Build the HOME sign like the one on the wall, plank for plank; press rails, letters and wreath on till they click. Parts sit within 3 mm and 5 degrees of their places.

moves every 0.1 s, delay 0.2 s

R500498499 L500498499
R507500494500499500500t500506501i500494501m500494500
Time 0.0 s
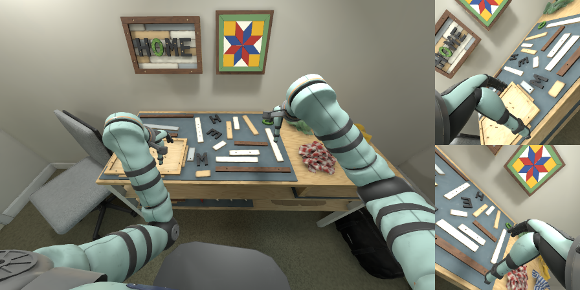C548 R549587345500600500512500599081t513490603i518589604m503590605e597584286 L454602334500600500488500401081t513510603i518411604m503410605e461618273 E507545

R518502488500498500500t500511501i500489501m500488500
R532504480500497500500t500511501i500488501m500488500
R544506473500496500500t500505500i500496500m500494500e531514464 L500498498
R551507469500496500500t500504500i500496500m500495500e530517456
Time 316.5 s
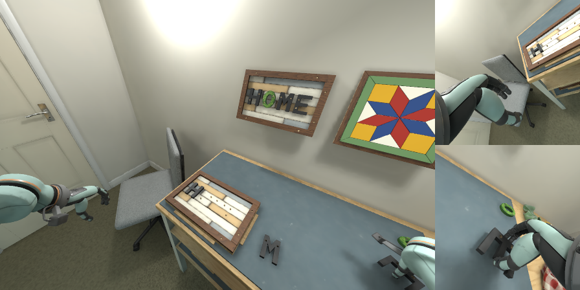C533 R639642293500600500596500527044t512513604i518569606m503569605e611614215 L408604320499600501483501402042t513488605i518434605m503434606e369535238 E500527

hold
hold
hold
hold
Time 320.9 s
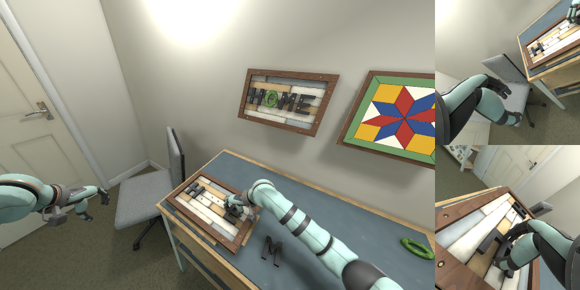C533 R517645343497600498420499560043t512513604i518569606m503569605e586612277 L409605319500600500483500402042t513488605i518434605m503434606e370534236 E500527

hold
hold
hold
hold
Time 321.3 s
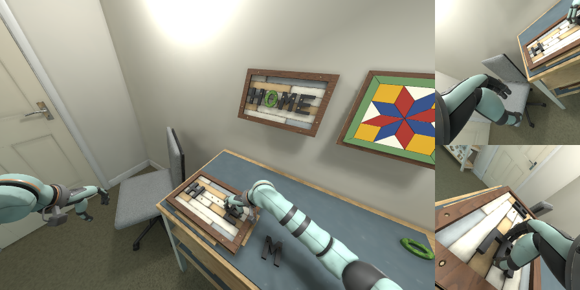C533 R517646343497600498420498560043t512513604i518569606m503569605e586612276 L409605319500600500483500402042t513488605i518434605m503434606e370534236 E500527

R501498499
R502498499
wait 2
R501500499t501508499i500495499m500498500
R501501499t503526494i499483497m500491499
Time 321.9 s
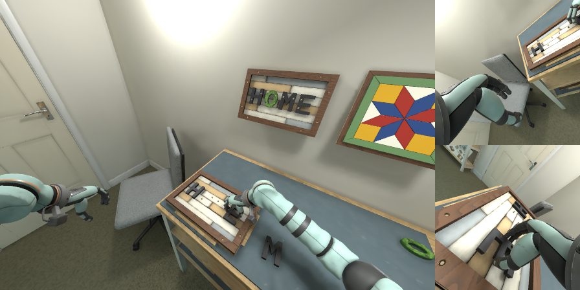C533 R518646343497600498420498560043t512513604i518569606m503569605e586612276 L409605319500600500483500402042t513488605i518434605m503434606e370534236 E500527

R501502499t505541484i499472493m500485497
R501502499t506546479i499468491m501483496
R501503499i499468490m501482495
R501505499
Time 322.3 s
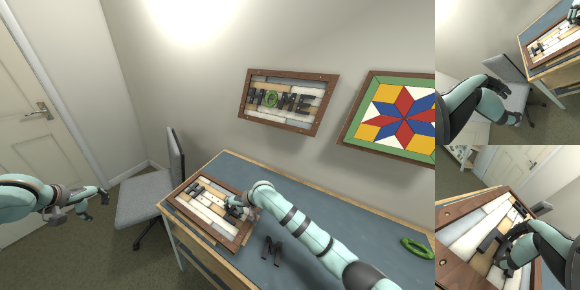C533 R518646343497600498420498560042t513514604i518569605m503569605e586613276 L409605319500600500483500402042t513488605i518434605m503434606e370534236 E500527

R501507499
R501509499i500467490
R502510499
R502511499
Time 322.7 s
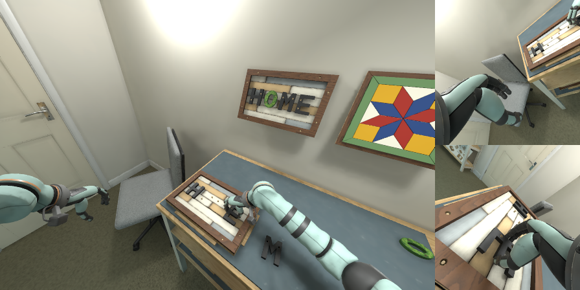C533 R517647343497600499420498560041t513515604i517568605m504569605e585613277 L409605319500600500483500402042t513488605i518434605m503434606e370535237 E500527

hold
hold
R502506499
R502501499
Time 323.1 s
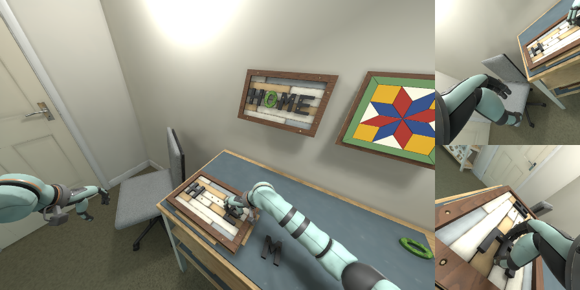C533 R517648344496600499420497560041t513514604i517568605m504568604e585613277 L409605320500600500483500402042t513488605i518434605m503434606e370535237 E500527

R502499499
R502496499
Rt505546478i499468490m500483496
R501495499
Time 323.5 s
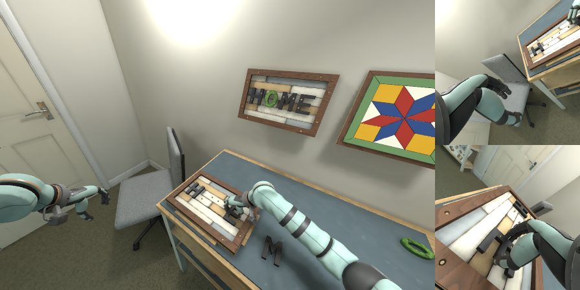C533 R518647343496600498420498560041t513514605i518568605m504569605e586613276 L409605319500600500483500402042t513488605i518434605m503434606e370535236 E500527

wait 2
R502496499
hold
Rt504536486i501475494m501487497
R502497500t501513497i501491499m500495499
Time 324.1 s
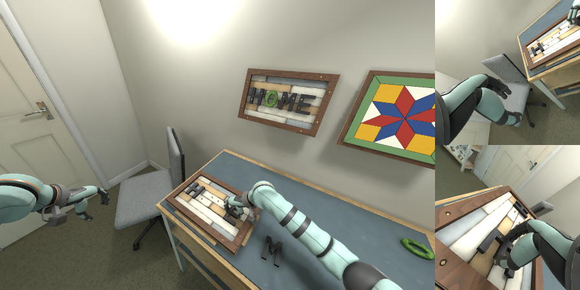C533 R518647342497600498420498560042t512514605i516568605m503569605e586613276 L409605319500600500483500402042t513488605i518434605m503434606e370534235 E500527

R502498500t500499500i500501500m500501500
Rt500499500i499501500
Rt500499500i499502500m500502500
Rt500499500i499502500m500502500
R501497499t500495499i500505500m500505500
R501490499t500490499i501508500m500508500
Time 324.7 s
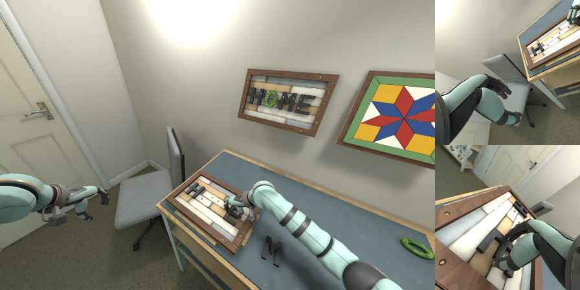C533 R518647343497600498420498560047t513512605i516571605m503571605e586612276 L409605319500600500483500402042t513488605i518434605m503434606e370534236 E500527

R501482499500500499500t500493500i501506500m500506500
R500480499501500498500t500497500i501502500m500502500
R500483499501500498500i501498500m500498500
R500489499501500498500i501496500m500496500
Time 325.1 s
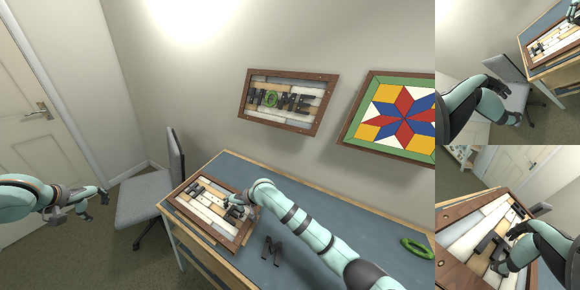C533 R518643343497600498420499560061t513504604i517578605m503578605e586611277 L409605319500600500483500402042t513488605i518434605m503434606e370534236 E500527

Rt500501500i501496500m500496500
hold
hold
R510499491500499501500t500498500i500502500m500502500
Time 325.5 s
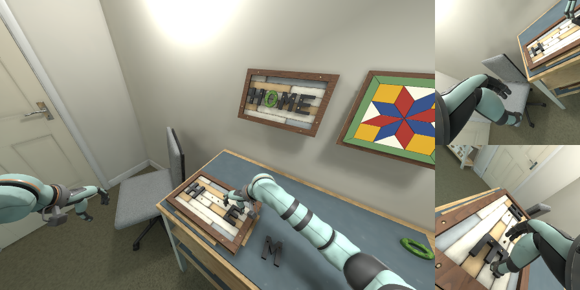C533 R518638343500600500420500560057t513505604i518575605m503575605e587609279 L409605319500600500483500402042t513488605i518434605m503434606e370534236 E500527

R521499482500497501500t500492500i500508500m500508500e518504484
R532499473500496500500t500487500i500510500m500513500e528504476
R539499467500495500500i500509500e536500470
R543499464500494500500i500506500e539497466
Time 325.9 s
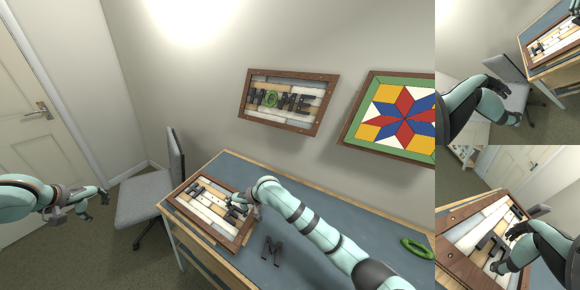C533 R522638339500600500419500558061t512503604i518576605m503576605e591610275 L409605319500600500483500402042t513488605i518434605m503434606e370534235 E500527

R544500463499493500500e538494463
R540505466499494500500
R534509471499496500500
R525512478499498500500
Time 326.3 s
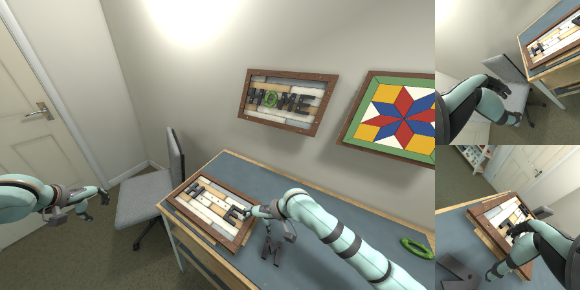C533 R540639324500600500414499551081t512492604i518587605m503587605e608609260 L409605319500600500483500402042t513488605i518434605m503434606e370534236 E500527

R517511485
R509506493
hold
hold
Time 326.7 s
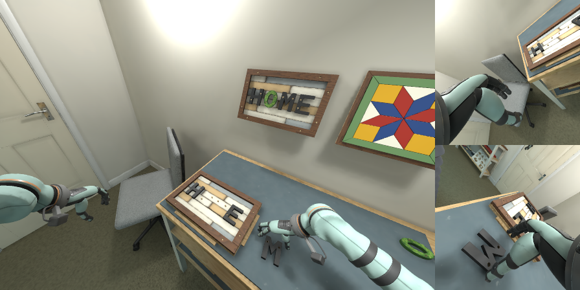C533 R551643315499600500412499548081t512492604i518586605m503587605e616608247 L409605319500600500483500402042t513488605i518434605m503434606e370535236 E500527

hold
hold
hold
R500504499501499500500t500506500i500496500m500495500
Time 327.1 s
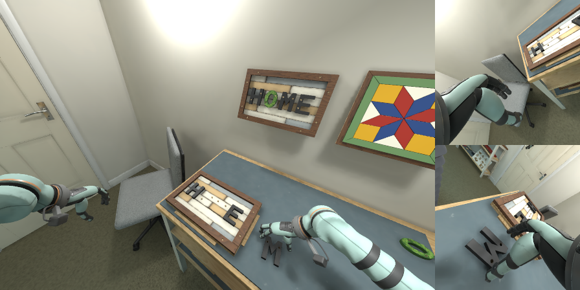C533 R552644314500600499412500548081t512492604i518586605m503587605e616608247 L409605319500600500483500402042t513488605i518434605m503434606e370535236 E500527

R499509499
R499511499t500506500i500496500m500495500
R500511499t500505500i500496500m500495500
R501508499t500506500i500495500m500495500
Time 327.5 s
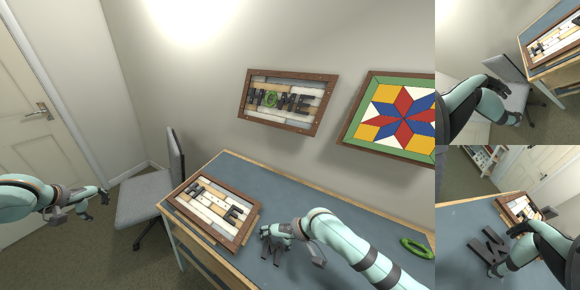C533 R551647314500600500412500547073t513497604i518582605m503583605e615609246 L409605319500600500483500402042t513488605i518434605m503434606e370535236 E500527

R501505499t500506500m500495500
Rt500506500i500496500m500495500
Rt500506500i500496500m500495500
R500499499t500506500i500495500m500495500
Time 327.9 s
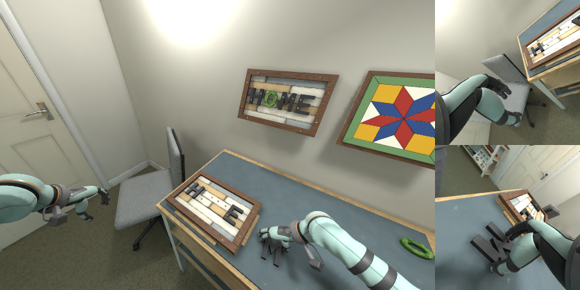C533 R552651314500600500412500547061t513504604i518577605m503577605e614610245 L409605319500600500483500402042t513488605i518434605m503434606e370535236 E500527

Rt500501500i500496500m500498500
Rt500502500i500499500m500499500
Rt500508500i500497500m500498500
Rt501514499i500494500m500496500
Rt501516499i500492500m500495500
Ri499491500m500494500
Ri499490500m500493499
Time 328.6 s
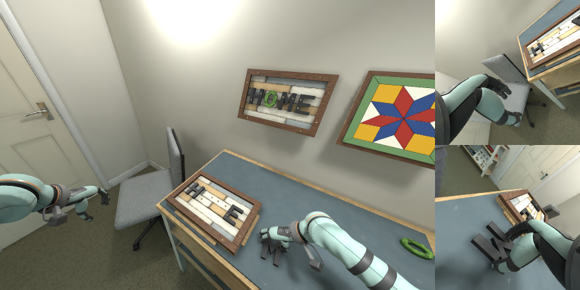C533 R551651314500600500412500547054t513508604i518574605m503574605e614611245 L409605319500600500483500402042t513488605i518434605m503434606e370535236 E500527

hold
hold
Ri500492500
hold
hold
Rm501494500
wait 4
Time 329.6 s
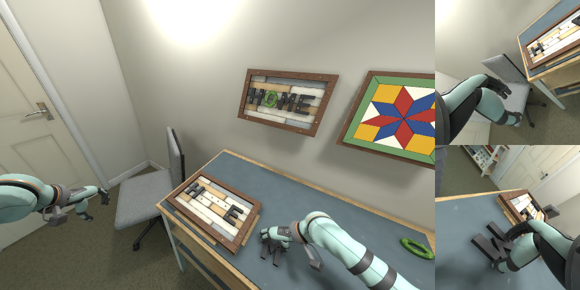C533 R551651314500600500412500547053t513508604i518573605m503574605e614611245 L409605319500600500483500402042t513488605i518434605m503434606e370535236 E500527

hold
R500489499
R500479499e504493505
R501478499e505493506
R501481499e505492506
R500488499e503495505
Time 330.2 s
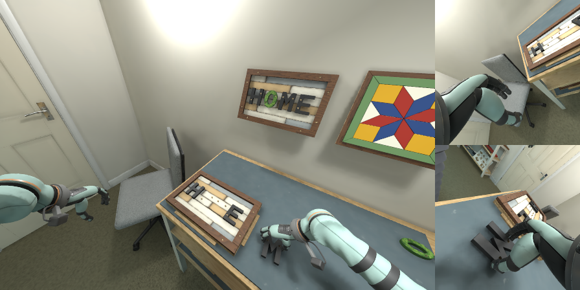C533 R551647314500600500412500547053t513508604i518573605m504574606e615609246 L409605319500600500483500402042t513488605i518434605m503434606e370535236 E500527

Re500498502
hold
hold
hold
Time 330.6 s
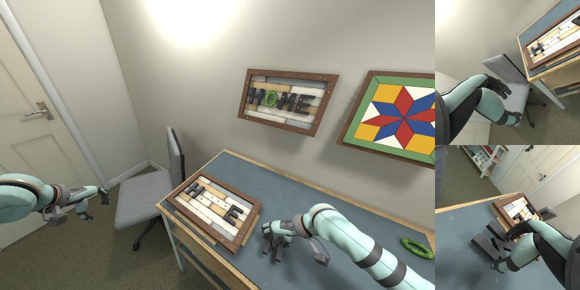C533 R551642314500600500412500547053t513508604i518573605m504574606e617607247 L409605319500600500483500402042t513488605i518434605m503434606e370534236 E500527

hold
R491498508
R480497518500502500500
R469496528500503500500
R461495535500503500500
